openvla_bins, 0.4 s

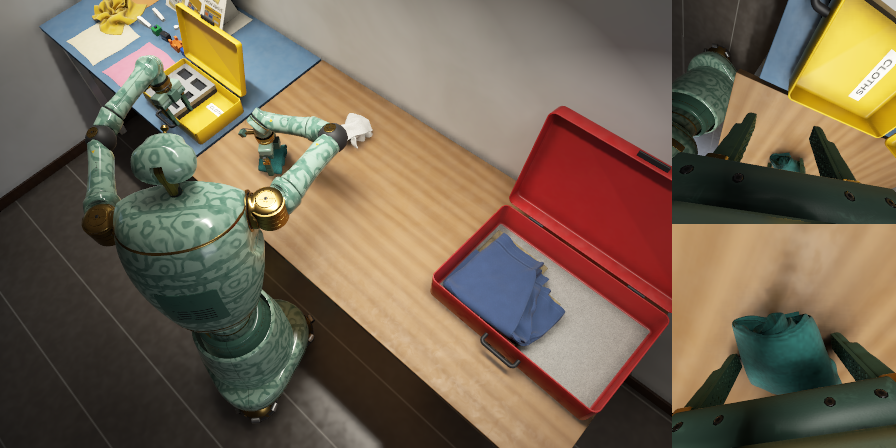R -236 -237 1934, 9 52 85, 2 -85 52, 110. L -554 -394 1886, 31 60 74, 52 -76 39, 66. Base. Camera 1533, -9 -51 -86

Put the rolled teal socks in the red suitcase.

128 128 128 129 128 128 229 128 128 128 128 128 128 153 128 128 128
